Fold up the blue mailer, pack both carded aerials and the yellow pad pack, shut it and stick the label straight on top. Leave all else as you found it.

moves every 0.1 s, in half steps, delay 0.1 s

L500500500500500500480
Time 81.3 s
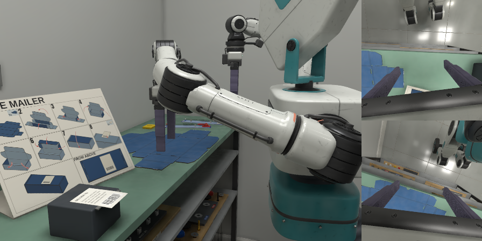C512 R550547549500600500481500402128e622497560 L490570485500600500481500402128e501521413

L475496477500500506500
L437490442502500515500
L412488419505500521500
L406486413505500521500
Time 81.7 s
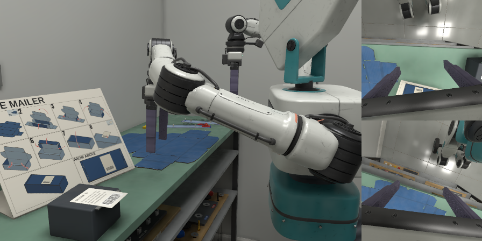C512 R550547549500600500481500402128e622497560 L481568477492600502481500402116e500520407

L431490439502500515500
L472496474
L496498496
hold
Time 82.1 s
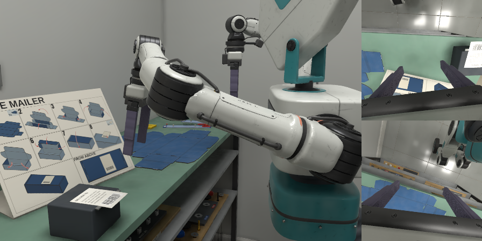C512 R550547549500600500481500402128e622497560 L469567466483599503481500402108e498520393

hold
hold
R496502504500500503500
R489506509500500506500
R481508512502498510500e503506503
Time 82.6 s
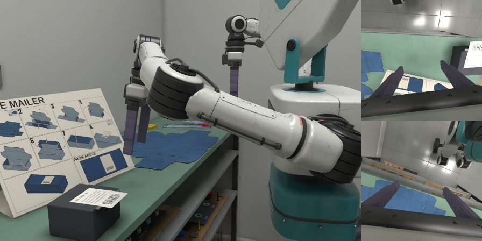C512 R549548550498600500481500402128e623498561 L469566466483599503481500402108e498520394

R474510517505498513500e506506503
R468512523505498515500e507510507
R460514529504496520500e509516511
R453516533505494524500e512520511
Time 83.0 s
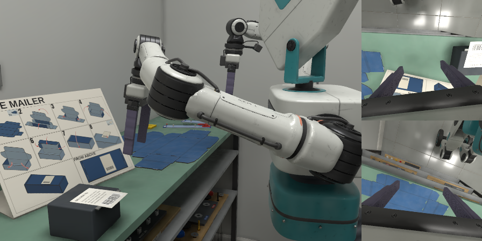C512 R543550554488599503483501401128e624500562 L469566466483599503481500402108e498520394

R448516536508494527500e512522511
R441512538511492529500e512526514
R437510539514488532500e511528515
R431508540514486535500e512530516
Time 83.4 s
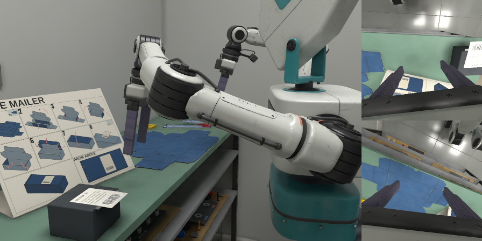C512 R531553562468594508489505401128e626506565 L469566466483599503481500402108e498520394

R427502538516484536500e511532518
R423496533519480539500e511536518
R420490524522478542500e511540518
R420482513524474544500e508542518
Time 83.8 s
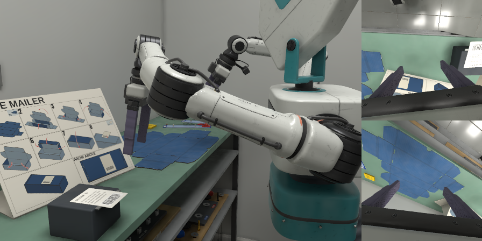C512 R515553570442580513500516401128e628513569 L469566466483599503481500402108e498520394

R419474502526470546500e506542520
R422468485527466547500
R426460465532462548500
R437456447546454548500e495544520
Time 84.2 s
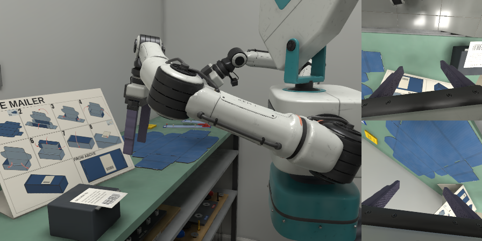C512 R499549570419557511512535407128e628520573 L469566466483599503481500402108e498520394

R452466445570450540500e488540519
R464478453592452530500e482528516
R471482454604456528500e481524515
R475480447609458530500e478524515
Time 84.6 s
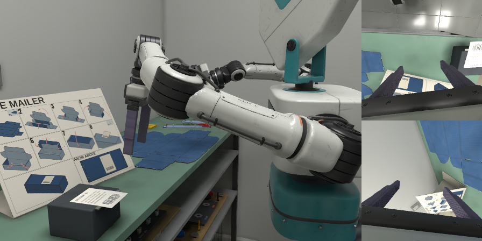C512 R487541558404527498525585454128e624529578 L469566466483599503481500402108e498520394

R480478436609460532500e475524515
R486478424610460537500e475524515
R495480414612460541500e476524514
R503486408611462545500e475526512
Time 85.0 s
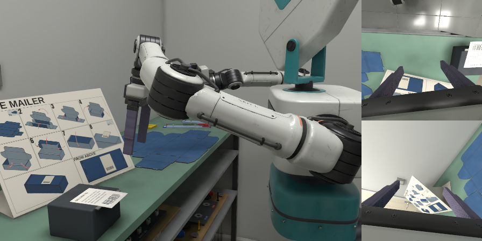C512 R483537545402512486507595531128e620533581 L469566466483599503481500402108e498520394

R510488401607464549500e472526512
R520478390596460556500e469528513
R538454380564452554500
R557442379530442541500
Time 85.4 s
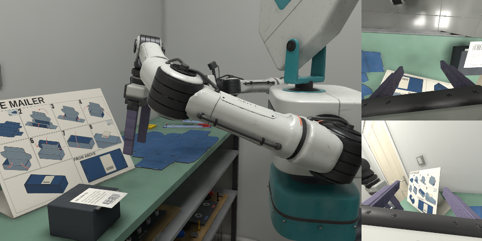C512 R485533523408498461463538585128e614539584 L469566466483599503481500402108e498520394

R570452385515438528500e465530509 Le499500501
R578476398516440518500e461528510
R580502410525444512500
R578528427531448504500
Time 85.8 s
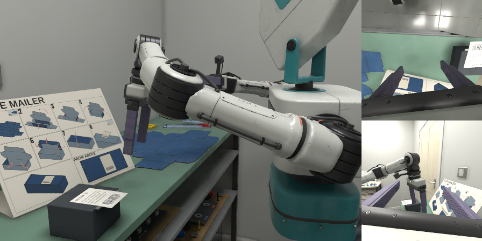C512 R500524498436489424423509564128e607545586 L469566466483599503481500402108e498520394

R573546445538454500500e458508505
R564562463544460497500e459496503 Le500498500
R554572482546466494500e465492500
R548584498553470492500e463488499
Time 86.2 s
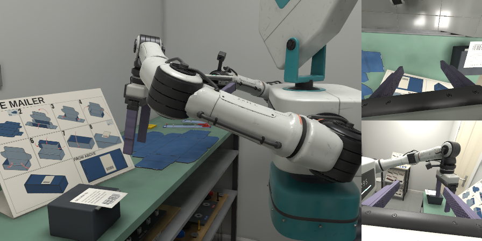C512 R515533485465512407406495535128e599546587 L469566466483599503481500402108e498520394

R533580514552480491500e466484499
R522572529549488491500e467484497
R513568539548492492500e473480497
R505560548546496491500e476474497
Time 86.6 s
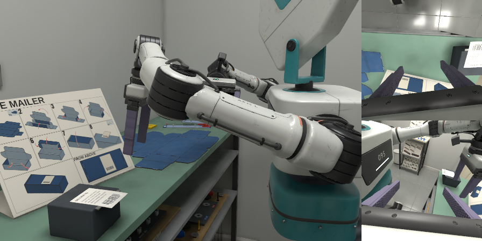C512 R523550487483549414402492516128e591543587 L469566466483599503481500402108e498520394

R501550552545500492500
R499540554541504494500
R497530554537506496500
R495524550534506496500e487478496
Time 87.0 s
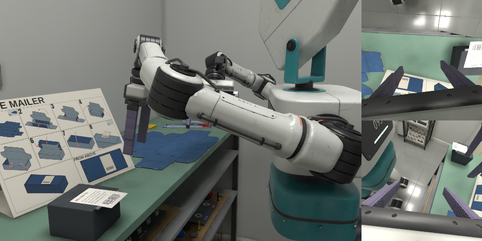C512 R523562500487577438401494514128e586538586 L469566466483599503481500402108e498520394

R493518546528506496500e490478496
R496512540524506498500e493482496
R497508533518506498500
R498504523513506498500
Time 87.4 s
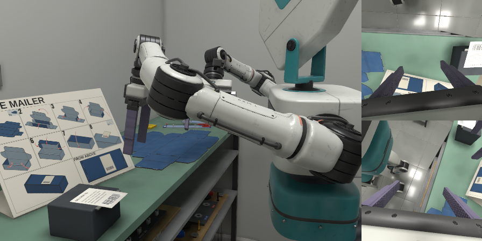C512 R522566510486588455402493517128e584535585 L469566466483599503481500402108e498520394

R498502514508504500500
hold
hold
hold
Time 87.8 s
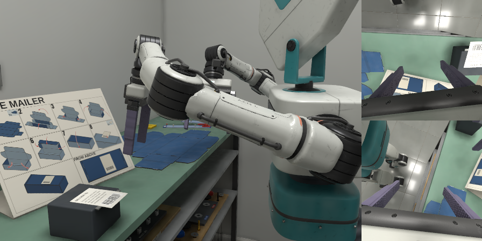C512 R522566512486590460402493519128e584534585 L469566466483599503481500402108e498520394

B500500503
B500500509
B500500518
B500500527
B500500535
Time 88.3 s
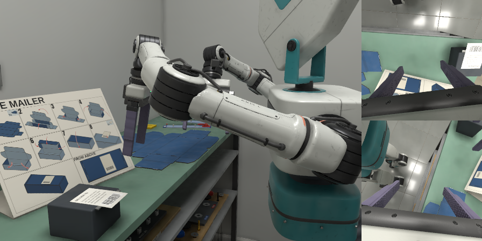C512 R520566510487590459402493516128e580534585 L469566463483599503484500401108e499520391

B500500542
R499500499 L500500497 B500500549
B500500556
B500500562
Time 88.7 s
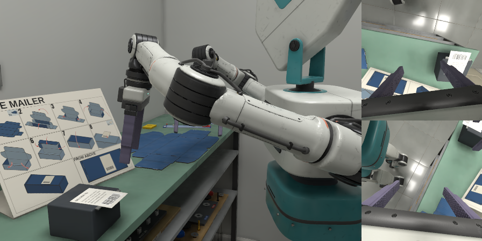C512 R512566499493590458400493501128e557534580 L468566444483599500499500400108e511520375

R500500500500498500500 B500500567
B500500571
B500500575
R501500499 B500500578
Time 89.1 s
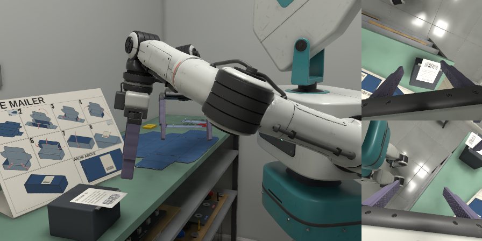C512 R503566480503590457402493479128e529534569 L471566417483599497520500402108e528520359

B500500580
B500500581
B500500581
L501500499 B500500580
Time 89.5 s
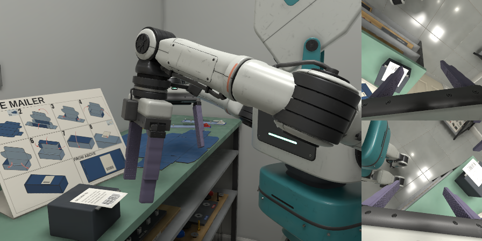C512 R498566460512590459409493459128e507534555 L481566392484599493541500409108e546520348

B500500578
L500500500 B500500575
B500500572
B500500568
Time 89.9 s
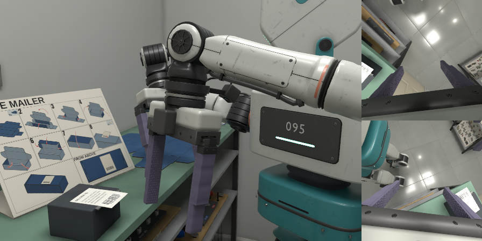C512 R498566436521590463422493438128e484534531 L498566366486599490561500421108e571520340

B500500563
B500500557
L499500501 B500500550
B500500543
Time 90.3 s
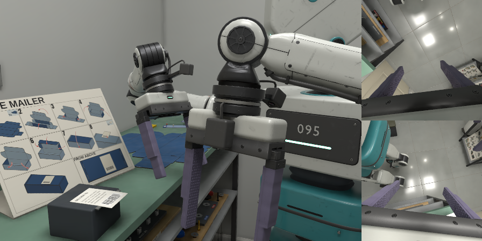C512 R502566418528590468435493424128e470534508 L516566349489599487576500435108e593520337

R499500501 B500500536
B500500528
R499500501500502500500 B500500519
L499500501 B500500511
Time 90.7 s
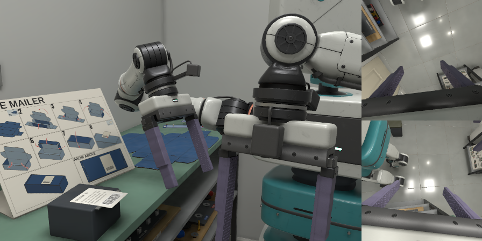C512 R506566408532590471444493417128e464534493 L527567341490599486583500444108e605520338

B499500504
B493500500
B485500499
B475500500
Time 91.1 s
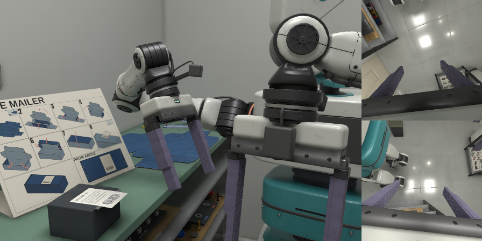C512 R508567407532590472445493417128e465534494 L530567341491599486584500445108e609520341

B467500501
B459500501
B452500501
B446500501
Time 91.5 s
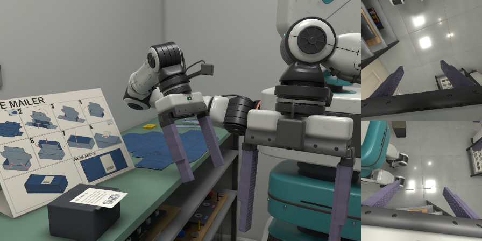C512 R515567418532590472445493416128e471534503 L537567352491599486584500445108e615520351

B441500501
B437500501
B434500501
B432500501
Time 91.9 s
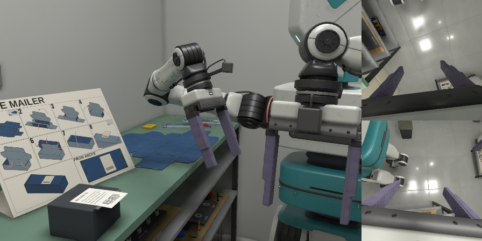C512 R529567440532590472446493416128e485534525 L552567373491599486584500446108e630520373

B432500501
B433500501
B434500500
B437500500
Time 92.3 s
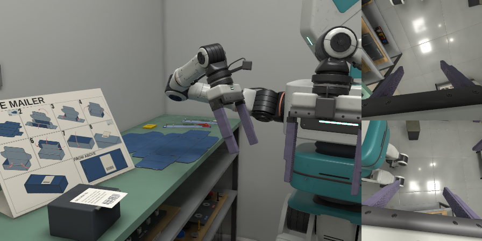C512 R546566465532590472446493416128e501534549 L569566399491599486584500446108e647520398

B441500501
B447500501
B453500501
B460500501
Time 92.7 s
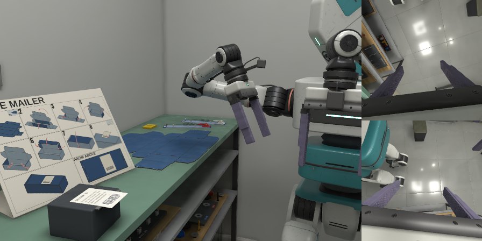C512 R562566489532590472446493416128e518534576 L585566423491599486584500446108e664520424

B468500500
B476500500
L499502499500500500500 B485500500
hold
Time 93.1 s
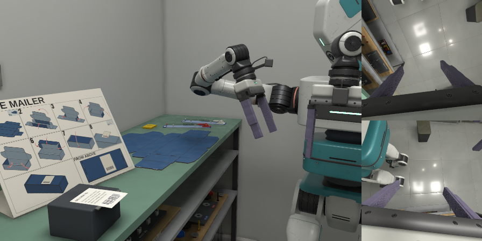C512 R568566500532590472446493416128e524534584 L591566433491599486584500446108e669520433

B500500497
B502500490
B504500482
B505500475
